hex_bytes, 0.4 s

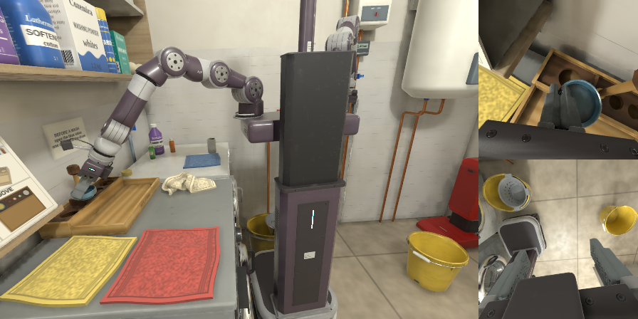R 610 209 1268, 0 100 0, 99 0 14, 94. L -507 297 583, -59 78 -21, -34 0 94, 4. Base. Camera 416, -1 34 94, 100 4 0

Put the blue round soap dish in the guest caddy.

8008008008008008000008DA7CDA2A84580C7B1FFF800800800
